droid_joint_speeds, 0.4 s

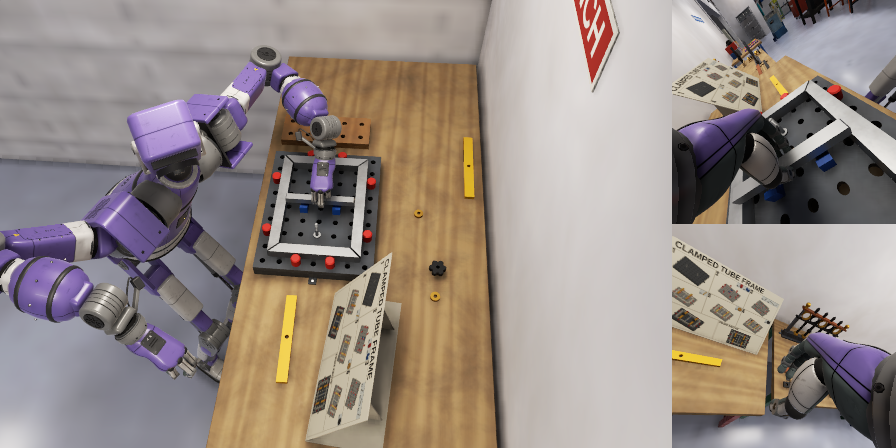R joints 68 134 -30 130 117 -47 16, 350 -379 326, 0 0 -100, 100 0 0, 40, tips 15 19 124, 24 75 126, 7 75 126, -10 41 66. L joints 137 106 -122 131 105 -56 -50, 309 293 94, 0 0 -100, -39 92 0, 15, tips 15 -32 124, 23 -62 125, 5 -62 125, -10 -43 56. Torso joints 405. Base. Camera 900 -627 1529, -29 49 -82, 88 47 -2

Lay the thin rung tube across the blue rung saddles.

[0.00, 0.00, 0.00, 0.00, 0.00, 0.00, 0.00, 0.58, 0.000, 0.000, 0.000, 0.000, 0.000, 0.000, 0.000, 0.000, 0.000, 0.000, 0.000, 0.000, -0.04, -0.02, -0.06, -0.03, -0.03, 0.09, -0.05, 1.00, -0.004, 0.003, 0.000, 0.000, 0.000, 0.000, 0.000, 0.000, 0.000, 0.000, 0.000, 0.000, 0.000, 0.000, 0.000, 0.000]
